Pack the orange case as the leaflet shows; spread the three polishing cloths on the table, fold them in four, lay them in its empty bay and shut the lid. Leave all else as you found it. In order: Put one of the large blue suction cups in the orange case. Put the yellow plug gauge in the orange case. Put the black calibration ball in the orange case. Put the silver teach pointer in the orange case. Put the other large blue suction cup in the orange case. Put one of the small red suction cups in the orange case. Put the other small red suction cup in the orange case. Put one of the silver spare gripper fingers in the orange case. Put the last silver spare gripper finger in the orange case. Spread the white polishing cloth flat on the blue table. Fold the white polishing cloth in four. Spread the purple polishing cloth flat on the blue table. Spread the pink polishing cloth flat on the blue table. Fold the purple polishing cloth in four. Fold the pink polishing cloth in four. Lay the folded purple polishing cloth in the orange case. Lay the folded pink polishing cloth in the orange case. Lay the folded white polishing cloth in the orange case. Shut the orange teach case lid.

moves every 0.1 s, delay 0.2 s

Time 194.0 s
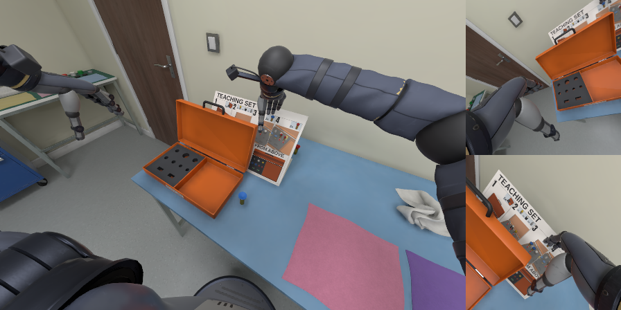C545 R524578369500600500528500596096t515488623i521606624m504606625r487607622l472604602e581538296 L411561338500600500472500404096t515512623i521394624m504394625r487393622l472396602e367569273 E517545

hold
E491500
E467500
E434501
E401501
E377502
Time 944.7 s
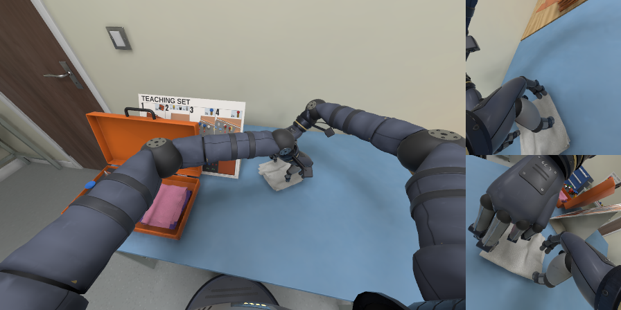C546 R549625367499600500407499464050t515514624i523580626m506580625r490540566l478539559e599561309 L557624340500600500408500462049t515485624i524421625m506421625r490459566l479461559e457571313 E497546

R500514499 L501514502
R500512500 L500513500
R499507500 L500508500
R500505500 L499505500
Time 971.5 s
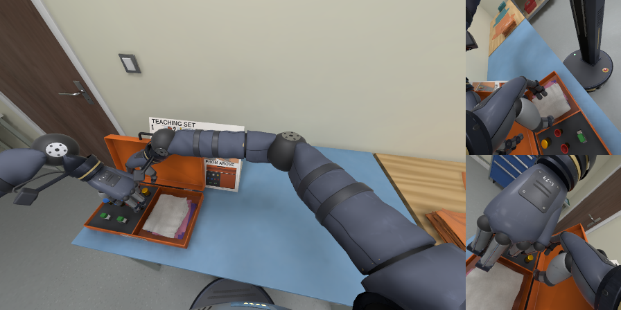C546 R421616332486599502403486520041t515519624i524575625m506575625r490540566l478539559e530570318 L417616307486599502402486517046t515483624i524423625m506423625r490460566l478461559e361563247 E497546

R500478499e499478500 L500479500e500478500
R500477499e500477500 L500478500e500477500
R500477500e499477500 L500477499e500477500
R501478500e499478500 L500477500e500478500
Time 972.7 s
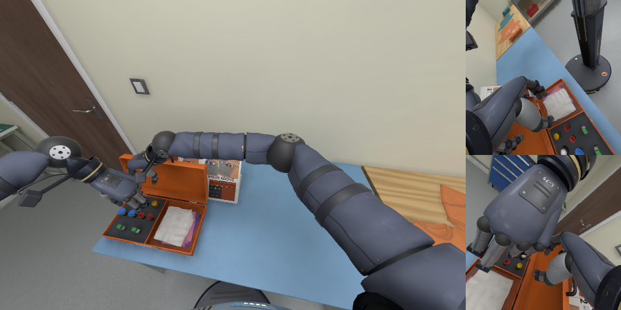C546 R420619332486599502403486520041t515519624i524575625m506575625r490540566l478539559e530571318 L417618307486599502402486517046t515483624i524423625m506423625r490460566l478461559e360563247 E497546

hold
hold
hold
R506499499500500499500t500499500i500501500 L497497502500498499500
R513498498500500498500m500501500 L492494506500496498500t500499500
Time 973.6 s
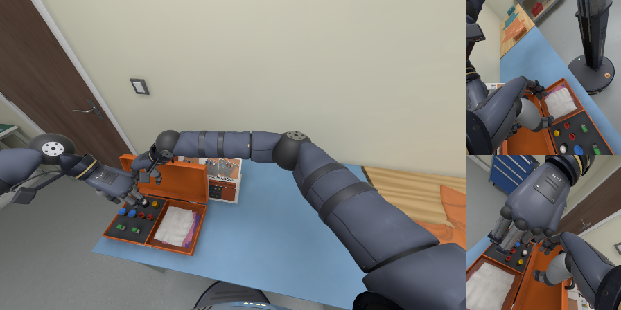C546 R426618331489599502403488521042t515518624i524575625m506576625r490540566l478539559e535569319 L414616309489599502401489511045t515483624i524423625m506423625r490460566l478461559e360561245 E497546

R547497494499502495500i500501500e539489505 L495492518501484497500
R548498493499503495500t500498500i500501500m500501500e540489503 L498493518501484497500t500501500i500499500m500499500
R548499493499504496500 L499495517501484498500
R548498494499505497500i500501500m500501500 L500495516501484498500
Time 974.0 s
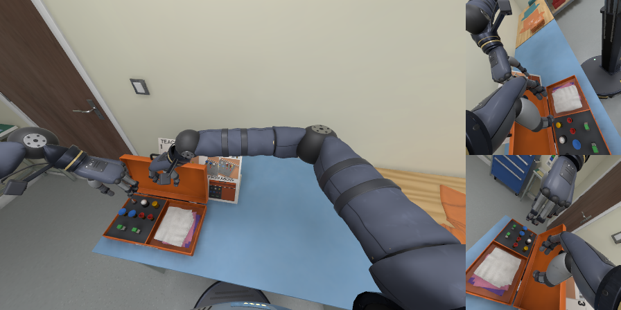C546 R443617329494600501403494523045t515517624i524577625m506577625r490540566l478539559e550566322 L410612316495600500401495490044t515483624i524424625m506424625r490460566l478461559e360561244 E497546

R548500493499506497500m500501500 L501496516501484498500
R549500493499507498500t500499500i500501500m500501500 L501495516501484498500
R549501494499509498500i500501500m500501500e545497489 L501495516501484498500
R548502494499510499500t500499500i500501500m500501500e545497486 L501495516502483498500
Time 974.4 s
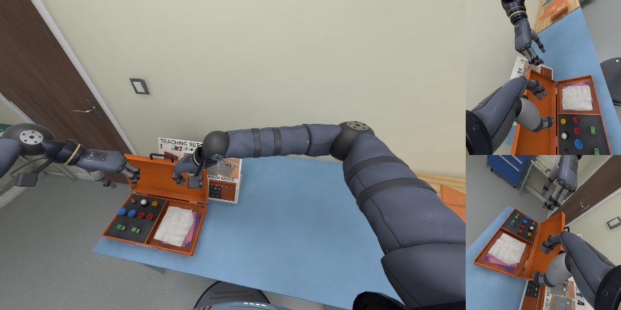C546 R464616326499600501405499530047t515516624i524578625m506578625r490540566l478539559e568564321 L409609323498600500406498467045t515483624i524423625m506423625r490460566l478461559e360561244 E497546

R548502494499510499500i500501500e545499483 L501496516502483498500
R548503493499510499500t500499500i500501500m500501500e545501480 L501496516501484498500
R548502494500510499500e544499477 L501496517501484498500
R548502495500510500500t500499500i500501500m500501500e543497473 L501497518501484498500
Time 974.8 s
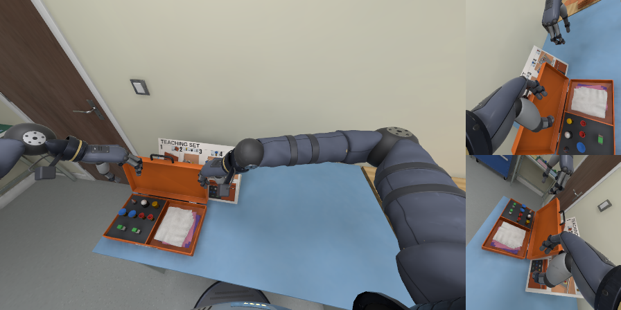C546 R485618323500600500410500543049t515515624i524579625m506579625r490540566l478539559e588564315 L410608330501600502417502445045t515483624i524423625m506423625r490460566l478461559e360561245 E497546

R549502497500510500500e541498469 L502497518501484499500
R549503498500510499500 L503498519502484499500
R549503499499511499500 L503498519502483499500
R548502501499512500500t500499500 L503499520501483499500
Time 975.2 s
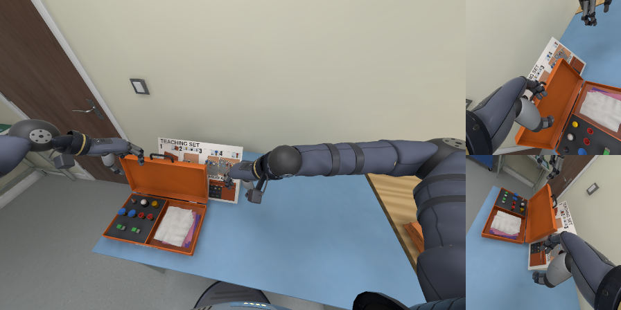C546 R505618321500600500418499557051t515514624i524580625m506580625r490540566l478539559e607563303 L410606338503600503432504427045t515483624i524423625m506423625r490460566l478461559e361561247 E497546

R548502504500512500500 L503499521501484500500
R548503506500512499500 L503500521501484500500
R547503508500512499500 L503500521501483500500e504499516
R545503508500511500500 L503500521501483500500e505500517
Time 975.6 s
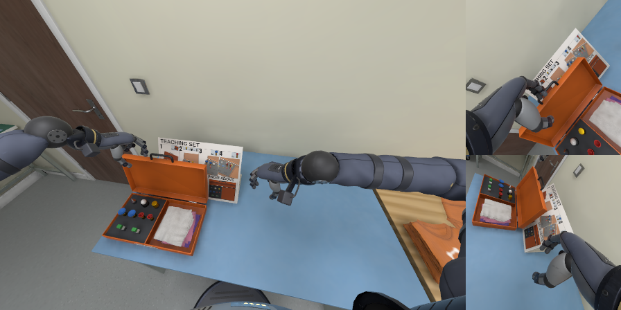C546 R526619322500600500428500570051t515514624i524580625m506580625r490540566l478539559e622563286 L411606347503600505452506413045t515483624i524423625m506423625r490460566l478461559e362562253 E497546

R540503507500510500500 L503499519502485500500
R534502506500509500500 L503500516501488500500
R526501505500507499500 L501500512501491500500
R518501504500505499500 L501500508501494500500
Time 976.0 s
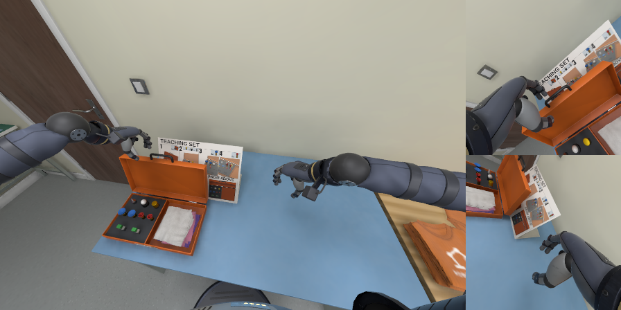C546 R545620325500600500441500581052t515513624i524580625m506580625r490540566l478539559e631561269 L413606356502600508474508404045t515483624i524423625m506423625r490460566l478461559e364563260 E497546

R509501502 L500500504500496500500
R503500500
hold
hold
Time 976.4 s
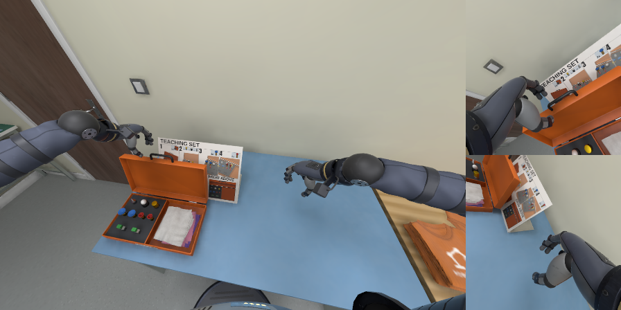C546 R553621327500600500447500585052t515513624i524580625m506580625r490540566l478539559e633560263 L413606359502600508484508402045t515483624i524423625m506423625r490460566l478461559e365564263 E497546

L500501502
L501502504499501500500t500499500
L502504507498501501500t500495500i500502500m500502500r500500499
L502505510497500501500t500497500i500503500m500503500r499500500
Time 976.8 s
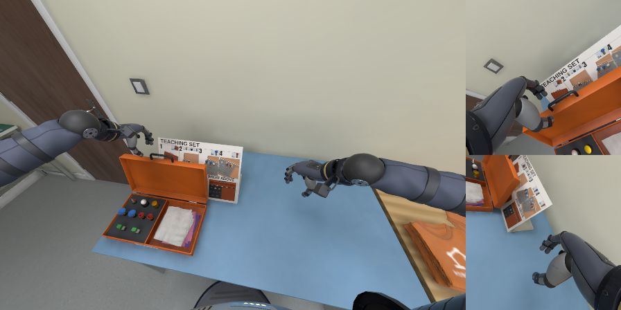C546 R554621327501600500447500585052t515513624i524580625m506580625r490540566l478539559e633560263 L413606360502600508484508402045t515483624i524423625m506423625r490460566l478461559e365564264 E497546

L502508513496500501500t500497500i500502500m500502500
L501509515495500501500t500493499i500504499m500504499r500500498l501500498
L502511513495500501500t499500500i500501500m500501500r501500500l501500500
L502513510496500501500t500496500i500503500m500503500r500500499l501500500
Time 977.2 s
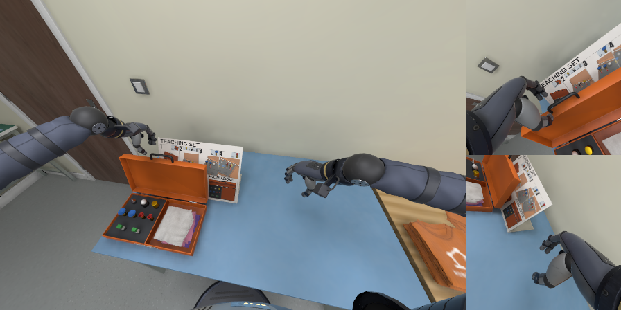C546 R554621327501600500447500585052t515513624i524580625m506580625r490540566l478539559e633560263 L414609364500600503483503401039t515480624i524425625m506425625r490460566l478461559e368565269 E497546

L501514507497500501500t500500501r500500501l500500501
L500512504497500500500t500498500i500501500m500501500
L500509502498500500500t500493499i500503500m500503500r500500499l500500499
L500507502t500498500i500501500m500501500r500500501l500500501
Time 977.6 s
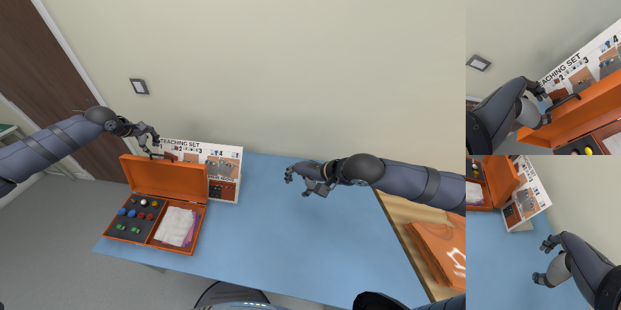C546 R554621327501600500447500585052t515513624i524580625m506580625r490540566l478539559e633560263 L414614368499600497483497401033t515476624i524429625m506428625r490460565l479461559e371566275 E497546

Lt500494499i500503500m500503500r500500499l500500499
Lt500504500i500500501m500500501r500500501l500500501
hold
Lt500505501i500499500m500499500
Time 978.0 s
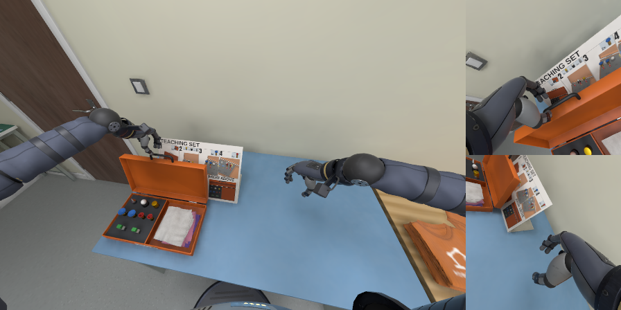C546 R554621327501600500447500585052t515513624i524580625m506580625r490540566l478539559e633560263 L414616369499600495483495402026t515472624i524431625m506431625r490460565l478461559e372568276 E497546

L500501500499500500500
L500507500
L500514499
L499516499
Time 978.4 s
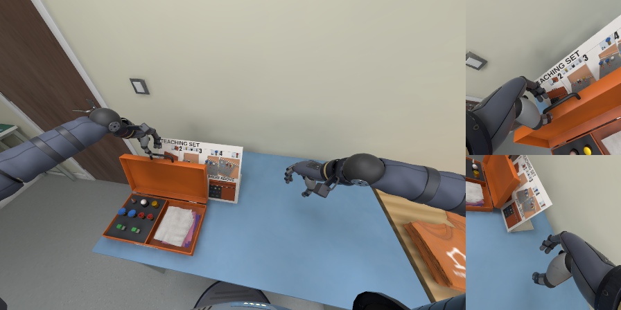C546 R554621327501600500447500585052t515513624i524580625m506580625r490540566l478539559e633560263 L414617369499600495483495402032t515477624i524430625m506430625r490460566l478461560e372568277 E497546

L499513499t500498500
L500510499t500499500i500501500m500501500
L500508499t500499500
hold
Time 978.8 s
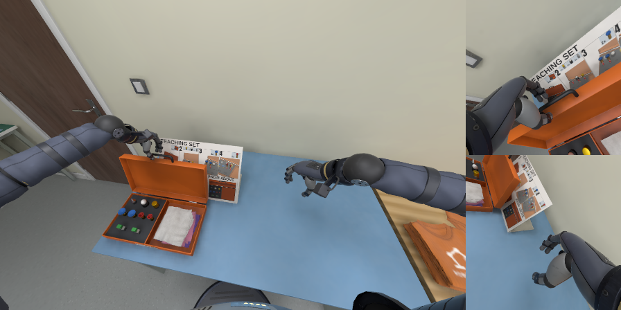C546 R554621327501600500447500585052t515513624i524580625m506580625r490540566l478539559e633560263 L414623369499600495483495402031t515476625i524430625m506430625r490460566l478461560e373570276 E497546

hold
L500500500t500496500i500504500m500504500
Lt500495500i500505500m500505500
Lt500495500i500505500m500505500
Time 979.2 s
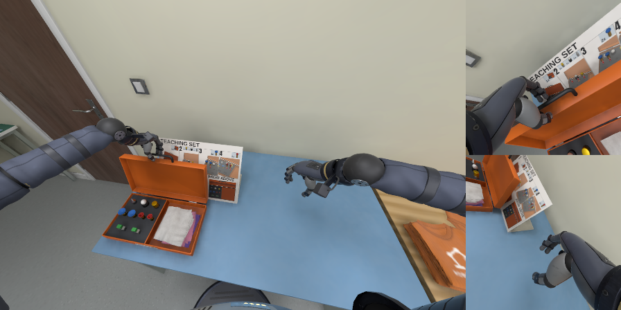C546 R554621327501600500447500585052t515513624i524580625m506580625r490540566l478539559e633560263 L414624368499600495483495402030t515475625i524431625m506431625r490460566l478461560e373570276 E497546

Lt500495500i500505500m500505500
Lt500496500i500505500m500505500
Lt500495500i500505500m500505500
Lt500495500i500505500m500505500
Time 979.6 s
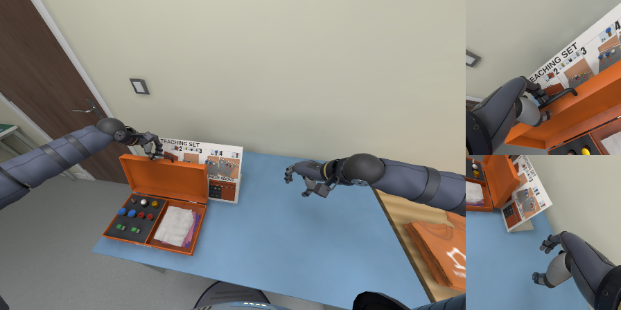C546 R554621327501600500447500585052t515513624i524580625m506580625r490540566l478539559e633560263 L414625368499600495483495402017t515469625i524437626m506437625r490460566l478461560e373570276 E497546

Lt500495500i500505500m500505500
Lt500495500i500506500m500505500
Lt500495500i500501500m500501500
Lt500498499i500502499m500501499
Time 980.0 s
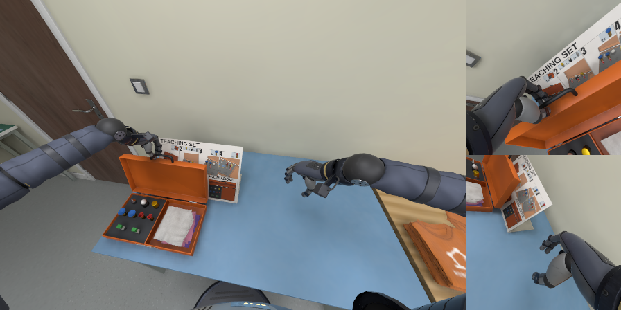C546 R554621327501600500447500585052t515513624i524580625m506580625r490540566l478539559e633560263 L414625368499600495483495402006t515464625i524443626m506443626r490460566l478461560e373570276 E497546

Lt500494497i499504498m500503498r500500499l501500499
Lt500492497i499506498m500506498r500500497l501500497
hold
Lr500500497l501500497
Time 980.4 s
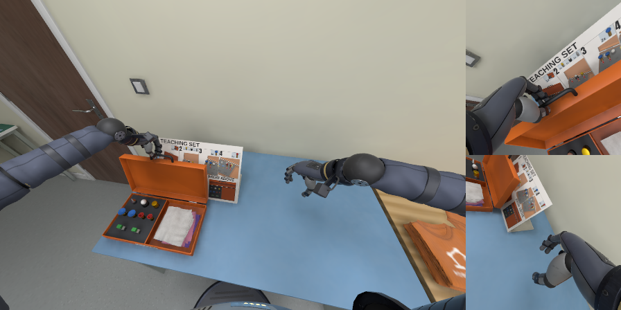C546 R554621327501600500447500585052t515513624i524580625m506580625r490540566l478539559e633560263 L414625368499600495483494402003t515462624i524444625m506444625r490460566l479461559e373570276 E497546

Lm499503498r500500497l501500497
Lr500500497
Lt501492497r500500497l500500498
Lr500500497l500500498
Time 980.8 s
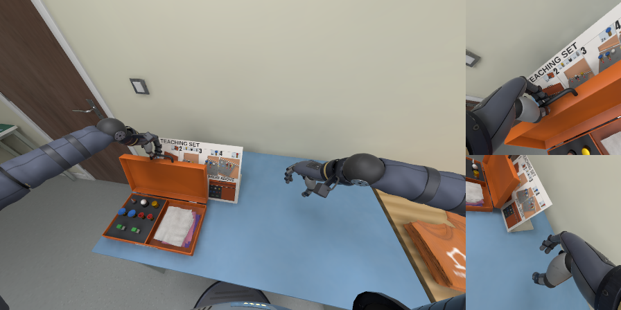C546 R554621327501600500447500585052t515513624i524580625m506580625r490540566l478539559e633560263 L414625368499600495483495402002t515462624i524445625m506445625r490460562l479461555e373570276 E497546

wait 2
L500498500r500499498l500499499
hold
L501497500
Lr499499499l500499499e500496501
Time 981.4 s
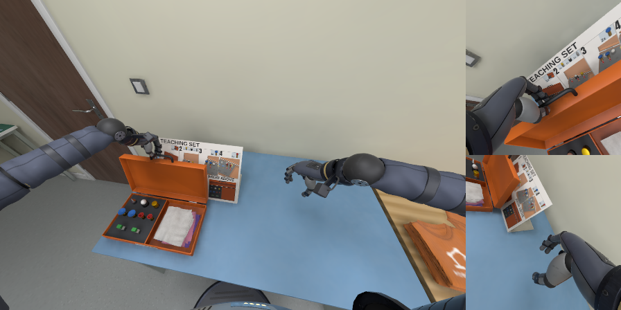C546 R554621327501600500447500585052t515513624i524580625m506580625r490540566l478539559e633560263 L414625368499600495483494402002t515462624i524445625m506445625r491460558l479460552e373570276 E497546

hold
L500498500500500500500
L500497499r500498499l500499499
L500497497501500500500
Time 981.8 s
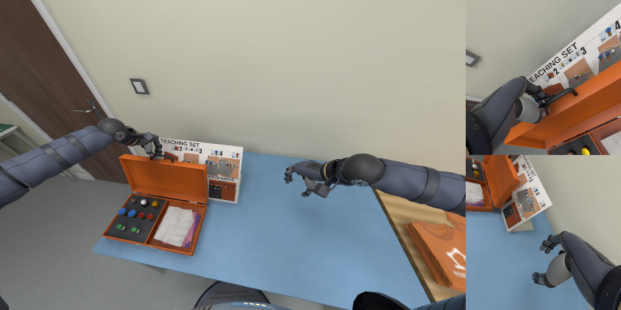C546 R554621327501600500447500585052t515513624i524580625m506580625r490540566l478539559e634560262 L415625368499600494483494402002t515462624i524445625m506445625r490459557l478459551e373570276 E497546

L499496494502500500500
L499495491502500500500
L499495488503500500500
L498494487504500499500
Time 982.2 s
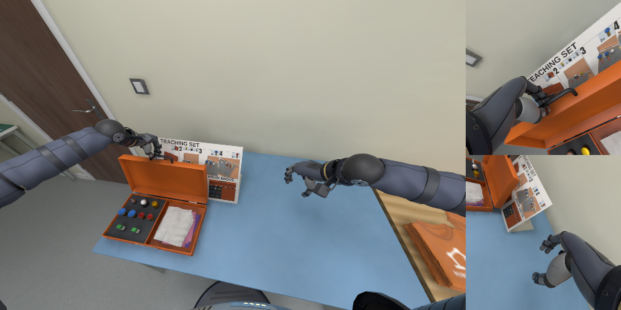C546 R554621327501600500447500585052t515513624i524580625m506580625r490540566l478539559e633560262 L414624367499600496483496401002t515462624i524445625m506445625r490457556l478458551e372570275 E497546

L498494484504500499500
L497493481504500499500
L497493480505500499500
L497494480505500499500
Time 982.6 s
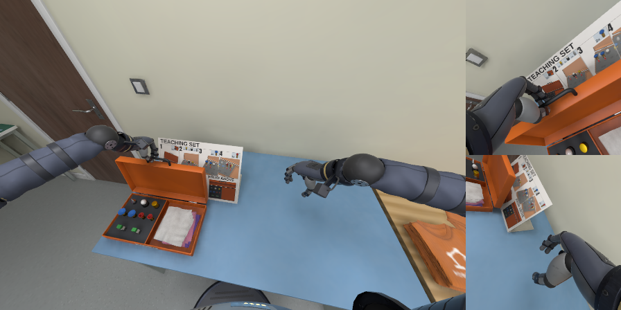C546 R554621327501600500447500585052t515513624i524580625m506580625r490540566l478539559e634560262 L413623361500600501484501401002t515462624i524445625m506445625r490457556l478458551e368569268 E497546

L497494479505500499500
L497495479505500499500
L497495479505500499500
L497496479505500499500
